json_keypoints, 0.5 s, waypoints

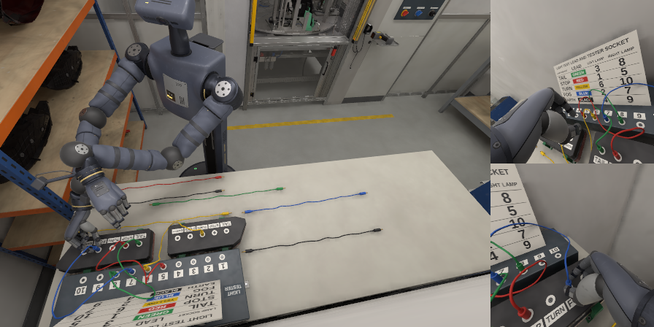R 721 92 97, 11 60 -79, 99 -17 1, 3, tips 16 34 124, 17 60 127, 6 45 63, -10 43 56, -22 42 51. L 636 195 263, 19 26 -95, -18 -94 -30, 6, tips 15 -31 124, 15 -62 125, 7 -44 75, -10 -40 66, -21 -39 59. Base. Camera 682 621 908, -55 -26 -79, -50 86 6
{"right": {"points": [707.4, 19.2, 191.9, 709.7, 93.6, 97.1, 732.4, 89.6, 97.3], "thumb": [15.6, 34.3, 124.3], "index": [16.6, 59.6, 126.5], "middle": [6.4, 44.9, 62.6], "ring": [-10.3, 43.0, 56.3], "little": [-21.9, 42.1, 50.9]}, "left": {"points": [613.8, 163.7, 376.4, 634.0, 182.9, 259.0, 638.8, 207.5, 266.7], "thumb": [15.1, -31.4, 123.9], "index": [15.3, -61.8, 125.3], "middle": [6.6, -43.6, 74.5], "ring": [-9.8, -39.9, 66.3], "little": [-21.4, -39.2, 59.4]}, "base": [0.0, 0.0, 0.000]}

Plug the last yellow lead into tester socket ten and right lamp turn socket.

{"right": {"points": [705.0, 2.4, 234.6, 705.9, 71.3, 135.4, 732.6, 67.5, 136.7], "thumb": [15.4, 31.0, 124.2], "index": [15.4, 62.1, 125.1], "middle": [6.4, 43.5, 70.9], "ring": [-10.2, 40.3, 63.0], "little": [-21.6, 39.7, 55.7]}, "left": {"points": [609.4, 166.5, 377.0, 627.4, 186.6, 259.4, 632.9, 211.1, 267.3], "thumb": [15.0, -31.5, 123.9], "index": [15.2, -61.7, 125.3], "middle": [6.6, -43.7, 74.6], "ring": [-9.8, -39.9, 66.4], "little": [-21.3, -38.6, 59.0]}, "base": [0.2, 0.0, 0.000]}
